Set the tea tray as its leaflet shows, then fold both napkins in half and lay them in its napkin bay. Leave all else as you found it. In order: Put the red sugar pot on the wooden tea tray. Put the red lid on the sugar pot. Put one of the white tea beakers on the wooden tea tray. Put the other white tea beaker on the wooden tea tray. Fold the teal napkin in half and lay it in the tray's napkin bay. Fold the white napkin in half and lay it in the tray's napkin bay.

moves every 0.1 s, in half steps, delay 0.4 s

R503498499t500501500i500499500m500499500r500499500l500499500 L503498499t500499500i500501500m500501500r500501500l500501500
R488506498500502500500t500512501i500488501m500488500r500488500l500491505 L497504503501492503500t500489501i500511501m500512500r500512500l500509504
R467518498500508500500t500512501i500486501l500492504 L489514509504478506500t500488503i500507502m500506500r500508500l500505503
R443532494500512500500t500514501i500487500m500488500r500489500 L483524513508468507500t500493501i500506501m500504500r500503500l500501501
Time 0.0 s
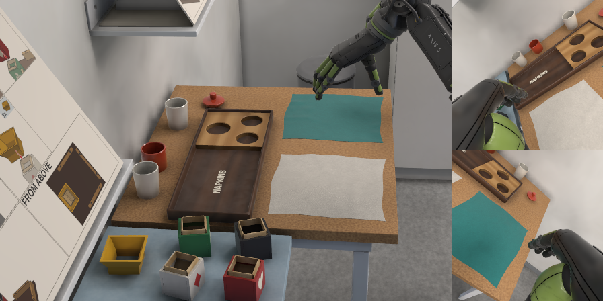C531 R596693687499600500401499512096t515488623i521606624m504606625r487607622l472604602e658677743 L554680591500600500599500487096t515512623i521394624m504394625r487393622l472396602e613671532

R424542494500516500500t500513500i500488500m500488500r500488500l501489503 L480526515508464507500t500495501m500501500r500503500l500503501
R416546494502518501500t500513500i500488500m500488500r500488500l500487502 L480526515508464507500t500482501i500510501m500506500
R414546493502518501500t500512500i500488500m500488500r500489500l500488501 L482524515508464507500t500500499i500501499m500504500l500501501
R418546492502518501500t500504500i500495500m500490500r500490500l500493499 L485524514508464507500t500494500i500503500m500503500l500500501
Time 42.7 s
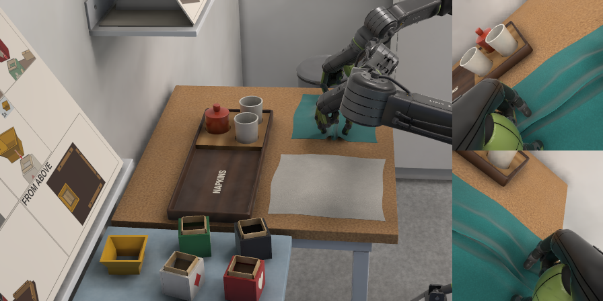C531 R561736692499600496401500517025t515515624i516565624m506544564r490541557l478541552e647689736 L555737648502600503598499481020t515480624i517434624m506456565r490461558l479461553e559675568

Ri501497500r500501500 Li500503499r500499499l500499499
Rt502515498i501497500 Lt501486498i500503500r500498499
Rt501515497i500496499 Lt501486498i500503500
Lt501486498
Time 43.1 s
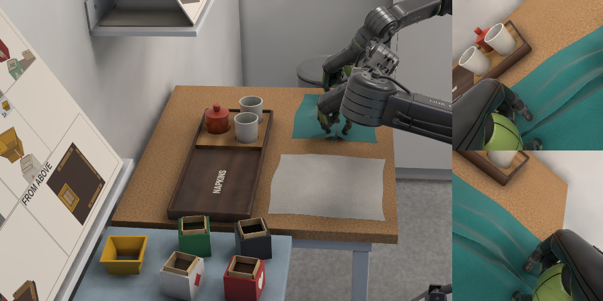C531 R561736692499600496401500517017t515521624i516561623m506545562r490542556l478542551e647689736 L555737648502600503598498480016t515478624i516439623m506455563r490459557l478459551e559675568

Rt501513497i500497499 Lt501485497i500503499
Rt501511498 L489510496t502484497i501503499
R496508501i500498500 L489508496
Ri500498500 Li500502500
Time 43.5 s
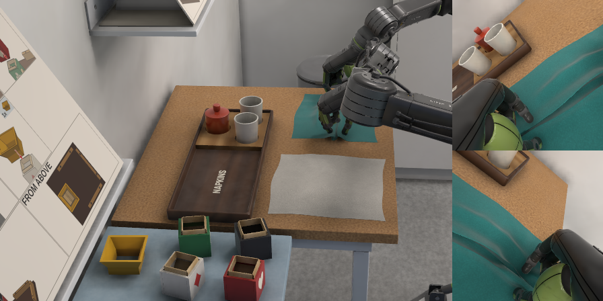C531 R561736692499600496401500517010t515526624i516558623m506545562r490543556l478542551e647689736 L555737648503600503598498480013t514477624i516442623m506455563r490457556l478459551e559675568

Rt501510498i500497500 Lt501489498i500502500
L494508498t501490498i500502500
Rt501511498i500497499 Li500503500
Rt501511498i500497499 Lt501490497i500503499
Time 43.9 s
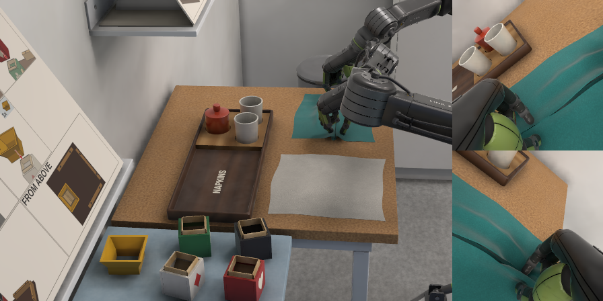C531 R561736692499600496401500517005t515530623i516556623m506545562r490543556l478542551e647689736 L555737648502600503598498481004t515469623i517445622m506455563r490457556l478459551e559675567

Li500503499
Rt501512497i500497499 Lt501491498
L494508498
L494510498
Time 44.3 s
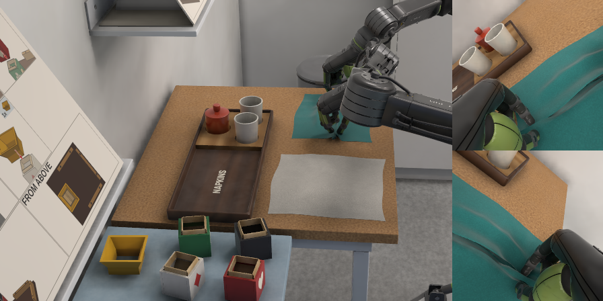C531 R561736692499600496401500517004t515531624i517554623m506545562r490543556l478542551e648689736 L555737648502600503598499481000t515466623i517447623m506455563r490457556l478459551e559675568

Lt501492498i501503499
hold
L492510498
R495504503 L492506498
R495500503 L492500498
R494492500 L494494498
R497478497 L496482499
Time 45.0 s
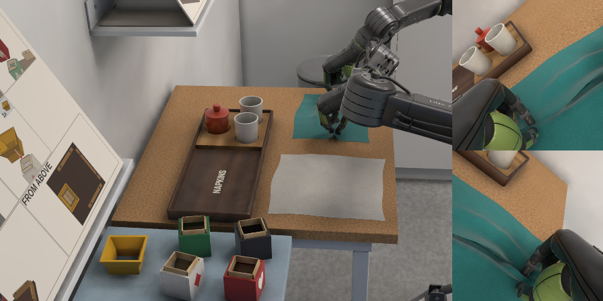C531 R561736692499600496401500517003t515531624i517553622m506545562r490543556l478542551e648689736 L555737648502600504598499480000t516463623i518448622m506455563r490457556l478459551e559675568

R502462494 L500462500i500503499
R502454492 L502452501
R502458494 L504460499
R501470496 L503472499
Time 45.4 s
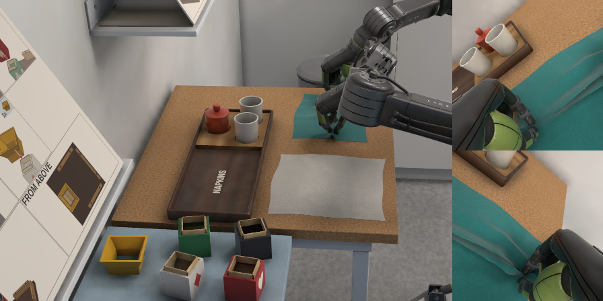C531 R560734693499600496402500517000t516538622i517554623m506545562r490543556l478542551e647688736 L554736648502600503598499481000t516462623i518447623m506455563r490457556l478459551e559674567

R501484498 L501486498
hold
hold
hold
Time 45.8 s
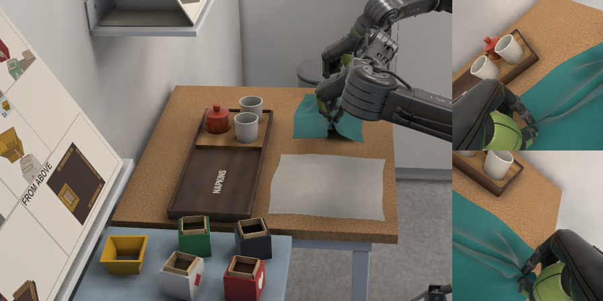C531 R560726692499600496401499517000t516538622i517554623m506545562r490543556l478542551e646687735 L554728648502600503598499481000t516461623i517447623m506455563r490457556l478459551e560670567

L503498499
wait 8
R499472496 L499472496
R497446489 L497446489e508468488
R492430472501500503500 L492430472501500503500
R486430453 L487428456
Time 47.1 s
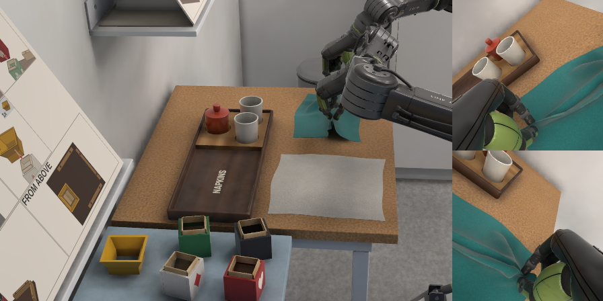C531 R560726692499600496402499517000t516538622i517554623m506545562r490543556l478542551e646687735 L554727648502600503598499481000t516461623i517447623m506455563r490457556l478459551e560670567

R476438431503500505500e439450482 L480436432501500504500
R469450414502500507500e425444471 L471448415502500507500
R464460404502500507500e416446462 L464458404502498507500
R459468400502500507500e412450454 L461466401502498507500
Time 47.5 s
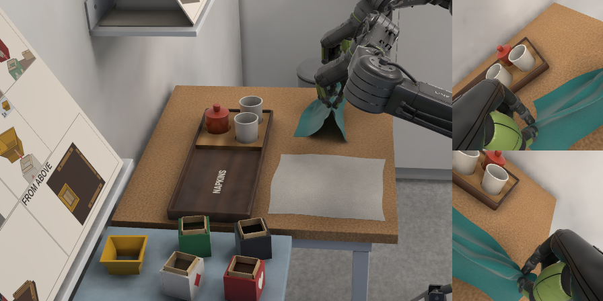C531 R559713687498600497402498517000t516538622i517554623m506545562r490543556l478542551e640682734 L552714644500600504598500481000t516461623i517447623m506455563r490457556l478459551e561663561

R455476399501500509500e411452444 L458476398499500508500
R452482396501500509500e412456435 L452482396499500508500
R450488395501498509500 L450488395500500506500
R448492395499498508500 L448492395502498507500
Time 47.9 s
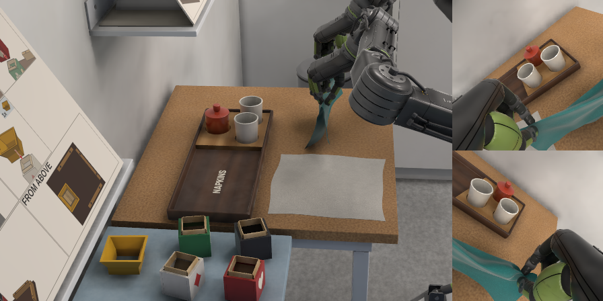C531 R550705668493600498402494517000t516538622i517554623m506545562r490543556l478542551e622670726 L544705624495600505598506482000t516461623i517447623m506455563r490457556l478459551e561661540

R446492396499500508500 L448492395501498509500e535524404
R445492398501500509500 L446492396499498508500e539524412
R439494404501500509500 L439492402499500508500e537530426
R429494416501500509500 L427494413501500509500e530534440
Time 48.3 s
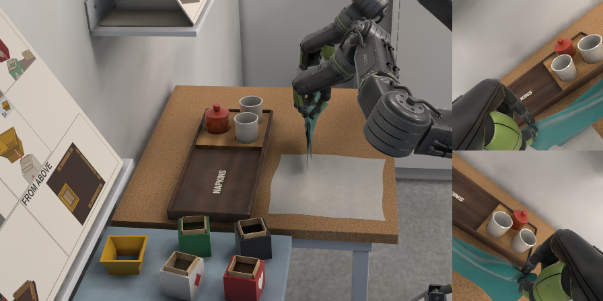C531 R539702646488599499402488517000t516538622i517554623m506545562r490543556l478542551e603662711 L532703602490599506598511482000t516461623i517447623m506455563r490457556l478459551e566665518

R415496437501500509500 L414496434501498509500e514526469
R404496460501500509500 L406496459501498509500e500514494
R397498487501498509500 L400496484501498509500
R396496504501498511500 L396496502501500509500
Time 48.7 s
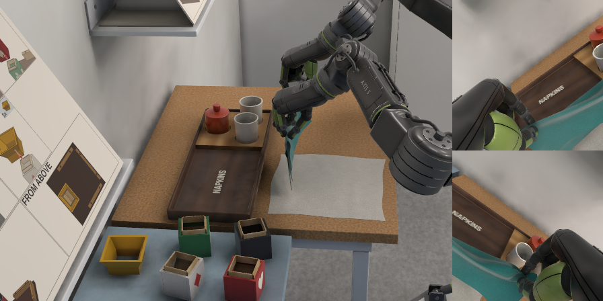C531 R524701625482598500403483517000t516538622i517554623m506545562r490543556l478542551e589659692 L518701582484598507597517482000t516461623i517447623m506455563r490457556l478459551e573671501

R395496512499500510500 L396496510501500509500
R396498515501500509500 L397496513501498509500
R396498515501500509500 L397496513501498509500e463504562
R396498515501500509500 L399498513501500509500e466504567
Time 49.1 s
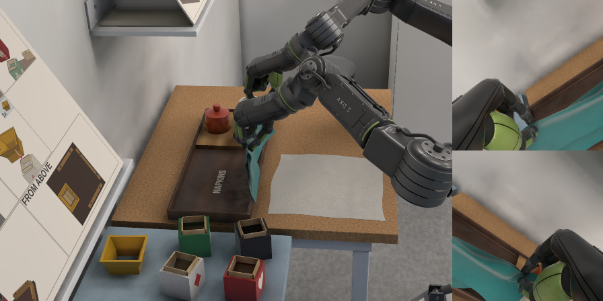C531 R502701619477597501404477516000t516538622i517554623m506545562r490543556l478542551e581662679 L496701576478597508596523483000t516461623i517447623m506455563r490457556l478459551e570674504

R407502514501500509500 L410502513501500509500e468510565
R427512512501500509500 L429512511501498509500e474518555
R465528510 L468526508e486520525
R504544506e493532521 L504542506e499520491
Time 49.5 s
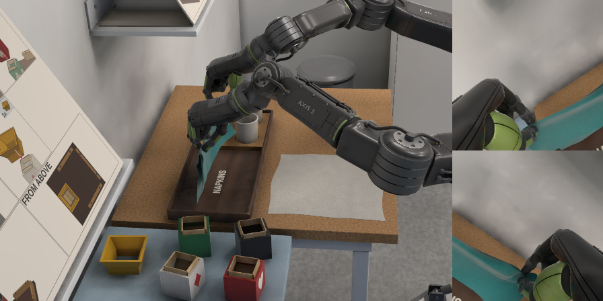C531 R479701621473596502405473516000t516538622i517554623m506545562r490543556l478542551e576669665 L473701578474596509595527484000t516461623i517447623m506455563r490457556l478459551e563675517

R528546505 L528546503
R535544501 L538544500
R539542498 L541542497
R541542497 L539542496
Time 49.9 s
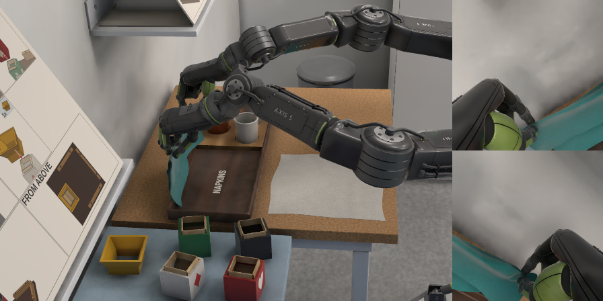C531 R470707622470595503406470515000t516538622i517554623m506545562r490543556l478542551e574676659 L464707579470595509594531485000t516461623i517447623m506455563r490457556l478459551e560679522

R543540497 L541540497
R541540497 L541540497
R539540498 L539538496
R537538495 L537538497
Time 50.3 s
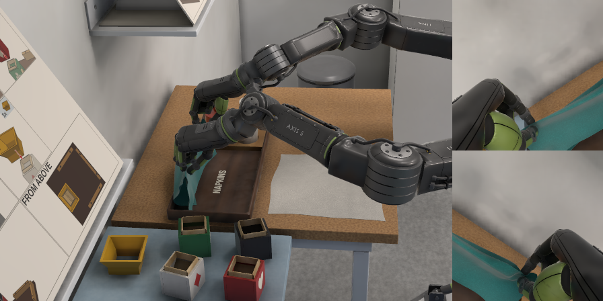C531 R478717621469595502406469516000t516538622i517554623m506545562r490543556l478542551e574678669 L472717578470595509594531485000t516461623i517447623m506455563r490457556l478459551e562683514

R535534497 L534534499
R533530496 L532530498e509508484
R530524499 L528524497
R525518500 L524518497
